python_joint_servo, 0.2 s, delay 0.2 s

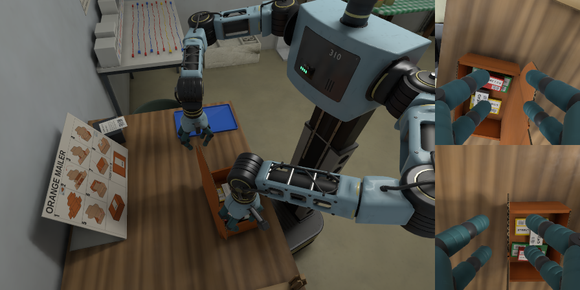R joints 79 37 -89 99 80 -86 -108, 469 -125 245, -1 0 -100, -98 18 1, 35, tips 18 -26 132, 19 26 132, -19 26 131, -19 -25 131. L joints 91 44 -104 98 89 -76 -124, 483 183 241, -1 0 -100, 100 4 -1, 35, tips 19 25 131, 19 -25 131, -19 -25 131, -19 25 131. Torso joints 852. Base. Camera 680 408 897, -31 -57 -76, -88 48 0
right.servo_j([1.372, 0.651, -1.551, 1.726, 1.404, -1.499, -1.879])
right.gripper.move(0.035)
right.move_thumb(0.018, -0.026, 0.132)
right.move_index(0.019, 0.026, 0.132)
right.move_middle(-0.019, 0.026, 0.131)
right.move_ring(-0.019, -0.025, 0.131)
left.servo_j([1.584, 0.764, -1.822, 1.708, 1.555, -1.335, -2.158])
left.gripper.move(0.035)
left.move_thumb(0.019, 0.025, 0.131)
left.move_index(0.019, -0.025, 0.131)
left.move_middle(-0.019, -0.025, 0.131)
left.move_ring(-0.019, 0.025, 0.131)
torso.move(0.852)
base.move(0.000, 0.000, 0.000)

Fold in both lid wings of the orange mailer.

right.servo_j([1.373, 0.652, -1.551, 1.733, 1.401, -1.499, -1.873])
right.move_thumb(0.019, -0.026, 0.132)
right.move_index(0.019, 0.025, 0.132)
right.move_middle(-0.019, 0.025, 0.132)
right.move_ring(-0.019, -0.025, 0.132)
left.servo_j([1.583, 0.628, -1.809, 1.514, 1.597, -1.347, -2.441])
left.move_thumb(0.019, 0.025, 0.132)
left.move_index(0.019, -0.026, 0.131)
left.move_ring(-0.019, 0.026, 0.131)
